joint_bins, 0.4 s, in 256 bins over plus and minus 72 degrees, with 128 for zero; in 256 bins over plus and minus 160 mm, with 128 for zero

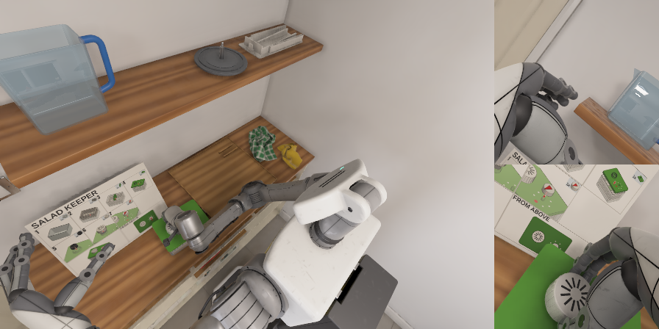R joints 45 -3 -72 99 4 -110 88, 484 177 130, 1 0 -100, 100 -6 1, 50, tips 13 17 134, 26 83 135, 7 82 135, -11 47 60. L joints 8 57 75 136 -98 86 -92, 362 411 634, 77 -62 -15, -64 -73 -24, 104, tips 9 10 133, 25 -112 135, 6 -113 135, -11 -113 131. Torso joints 884. Base. Camera 91 331 1083, 35 -52 -78, -70 -70 15

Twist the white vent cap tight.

132 132 125 132 133 133 126 133 128 122 128 129 132 128 128 132 129 128 128 128 128 128 128 128 128 128 128 255 128 128 128 128 128 128 128 128 128 128 128 128 128 128 128 128
